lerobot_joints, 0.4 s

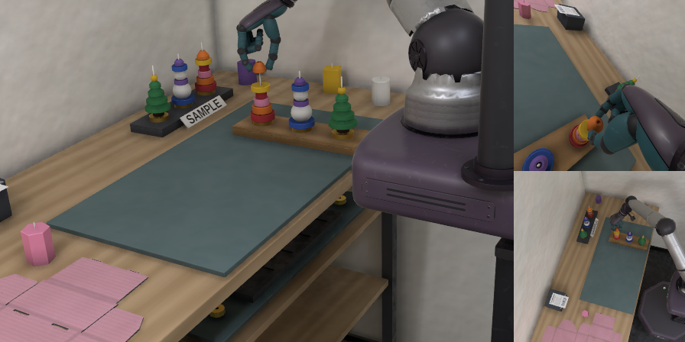R joints 38 56 -5 61 46 70 -92, 581 -291 999, -10 14 -98, 82 57 0, 14, tips 15 26 124, 15 66 125, 6 43 68, -10 41 60, -22 40 54. Torso joints 748. Base. Camera -330 1080 1504, 51 -75 -41, -84 -54 -7
{"j1.pos": 38.4, "j2.pos": 56.1, "j3.pos": -5.4, "j4.pos": 60.7, "j5.pos": 46.1, "j6.pos": 70.0, "j7.pos": -91.7, "grip.pos": 14, "thumb_x.pos": 15.0, "thumb_y.pos": 26.3, "thumb_z.pos": 124.0, "index_x.pos": 14.8, "index_y.pos": 66.2, "index_z.pos": 125.2, "middle_x.pos": 6.4, "middle_y.pos": 43.5, "middle_z.pos": 67.6, "ring_x.pos": -9.8, "ring_y.pos": 41.1, "ring_z.pos": 60.4, "little_x.pos": -21.5, "little_y.pos": 40.3, "little_z.pos": 54.4, "t1.pos": 747.8, "forward.pos": 0.0, "left.pos": 0.0, "turn_left.pos": 0.0}

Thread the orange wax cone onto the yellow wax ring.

{"j1.pos": 38.1, "j2.pos": 58.4, "j3.pos": -6.0, "j4.pos": 61.0, "j5.pos": 47.4, "j6.pos": 68.3, "j7.pos": -93.8, "grip.pos": 0, "thumb_x.pos": 15.1, "thumb_y.pos": 30.5, "thumb_z.pos": 123.1, "index_x.pos": 15.1, "index_y.pos": 62.2, "index_z.pos": 124.3, "middle_x.pos": 6.3, "middle_y.pos": 44.4, "middle_z.pos": 67.0, "ring_x.pos": -9.9, "ring_y.pos": 41.2, "ring_z.pos": 60.6, "little_x.pos": -21.2, "little_y.pos": 40.3, "little_z.pos": 54.4, "t1.pos": 747.5, "forward.pos": -0.1, "left.pos": 0.0, "turn_left.pos": 0.0}
